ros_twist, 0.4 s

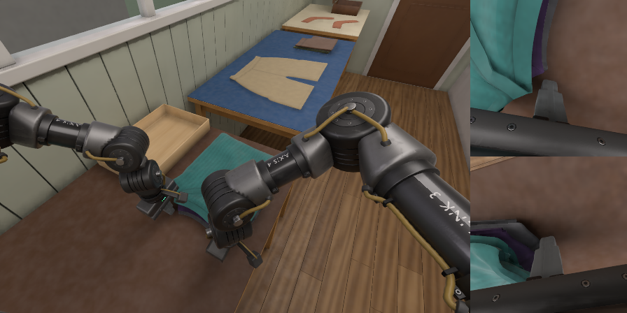R 377 82 25, 23 14 -96, -92 34 -17, 0. L 451 267 21, 16 -6 -99, -92 34 -17, 0. Base. Head 9 46. Camera 129 12 627, 69 10 -72, 15 -99 0

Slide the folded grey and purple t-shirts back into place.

right_twist: {linear: {x: 0.007, y: -0.001, z: -0.001}, angular: {x: 0.00, y: 0.00, z: 0.00}}
right_gripper: {position: 0.000}
left_twist: {linear: {x: 0.004, y: -0.003, z: 0.000}, angular: {x: 0.00, y: 0.00, z: 0.00}}
left_gripper: {position: 0.000}
cmd_vel: {linear: {x: 0.000, y: 0.000}, angular: {z: 0.000}}
head: {pan: 0.00, tilt: 0.00}
